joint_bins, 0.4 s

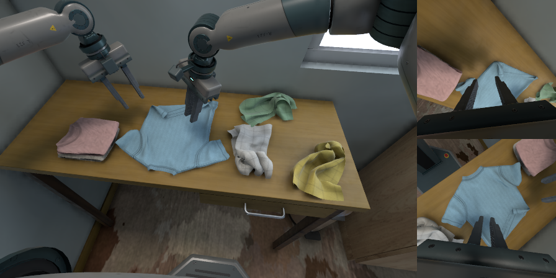R joints 104 5 -111 92 -74 58 -53, 570 120 942, 0 21 -98, 71 69 14, 19. L joints 86 57 -85 98 -81 82 -95, 610 324 949, 0 -26 -97, 71 -68 18, 51. Torso joints 696. Base. Head 7 53. Camera 130 12 1413, 60 7 -80, 12 -99 0

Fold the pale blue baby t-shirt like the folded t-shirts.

126 130 129 134 128 118 154 27 129 122 126 131 121 131 120 95 128 128 128 128 128 128
